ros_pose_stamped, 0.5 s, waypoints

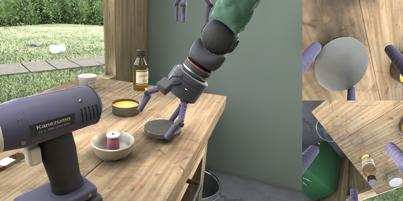R 640 -191 1059, 0 0 -100, 0 100 0, 102. L 613 103 833, 49 13 -86, 84 21 50, 99. Camera 396 662 1098, 37 -87 -33, -92 -40 3
right_pose: {position: {x: 0.6401, y: -0.1911, z: 1.0586}, orientation: {x: 0.000, y: -1.000, z: 0.000, w: 0.001}}
right_gripper: {position: 0.1019}
left_pose: {position: {x: 0.6132, y: 0.1035, z: 0.8330}, orientation: {x: 0.592, y: 0.762, z: 0.208, w: 0.158}}
left_gripper: {position: 0.0990}

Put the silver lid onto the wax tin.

right_pose: {position: {x: 0.6398, y: -0.1911, z: 1.0588}, orientation: {x: 0.000, y: -1.000, z: 0.000, w: 0.001}}
right_gripper: {position: 0.1020}
left_pose: {position: {x: 0.6896, y: 0.0516, z: 0.8712}, orientation: {x: 0.683, y: 0.682, z: 0.185, w: 0.184}}
left_gripper: {position: 0.0878}
